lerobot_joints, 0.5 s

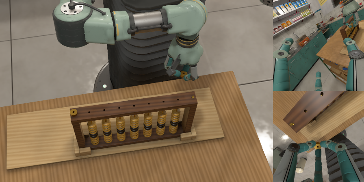R joints 103 24 -93 107 -112 105 37, 451 -58 1045, 2 3 -100, -98 -22 -3, 14, tips 0 -17 145, 12 7 145, -13 7 145. L joints 16 35 35 119 -110 95 -149, 463 328 1140, 67 -74 -7, -74 -67 -4, 142, tips 0 82 147, 71 -41 147, -71 -41 147. Torso joints 383. Camera 1042 -401 2013, -50 17 -85, 31 95 0
{"right_j1.pos": 103.1, "right_j2.pos": 24.1, "right_j3.pos": -93.3, "right_j4.pos": 107.4, "right_j5.pos": -112.1, "right_j6.pos": 104.5, "right_j7.pos": 37.4, "right_grip.pos": 10, "right_thumb_x.pos": 0.0, "right_thumb_y.pos": -16.7, "right_thumb_z.pos": 145.3, "right_index_x.pos": 12.3, "right_index_y.pos": 6.9, "right_index_z.pos": 144.7, "right_middle_x.pos": -12.9, "right_middle_y.pos": 7.0, "right_middle_z.pos": 144.8, "left_j1.pos": 15.6, "left_j2.pos": 35.2, "left_j3.pos": 34.8, "left_j4.pos": 118.5, "left_j5.pos": -109.7, "left_j6.pos": 94.7, "left_j7.pos": -149.3, "left_grip.pos": 100, "left_thumb_x.pos": 0.0, "left_thumb_y.pos": 82.0, "left_thumb_z.pos": 146.6, "left_index_x.pos": 71.1, "left_index_y.pos": -41.0, "left_index_z.pos": 146.5, "left_middle_x.pos": -71.1, "left_middle_y.pos": -41.0, "left_middle_z.pos": 146.5, "t1.pos": 383.4}

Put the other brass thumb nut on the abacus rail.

{"right_j1.pos": 109.5, "right_j2.pos": 21.6, "right_j3.pos": -96.4, "right_j4.pos": 93.2, "right_j5.pos": -105.5, "right_j6.pos": 106.4, "right_j7.pos": -0.1, "right_grip.pos": 0, "right_thumb_x.pos": 0.0, "right_thumb_y.pos": -9.9, "right_thumb_z.pos": 142.4, "right_index_x.pos": 3.7, "right_index_y.pos": 2.7, "right_index_z.pos": 140.5, "right_middle_x.pos": -3.7, "right_middle_y.pos": 2.5, "right_middle_z.pos": 140.5, "left_j1.pos": 15.6, "left_j2.pos": 35.2, "left_j3.pos": 34.8, "left_j4.pos": 118.5, "left_j5.pos": -109.7, "left_j6.pos": 94.7, "left_j7.pos": -149.3, "left_grip.pos": 100, "left_thumb_x.pos": 0.0, "left_thumb_y.pos": 82.0, "left_thumb_z.pos": 146.6, "left_index_x.pos": 71.1, "left_index_y.pos": -41.0, "left_index_z.pos": 146.5, "left_middle_x.pos": -71.1, "left_middle_y.pos": -41.0, "left_middle_z.pos": 146.5, "t1.pos": 383.4}
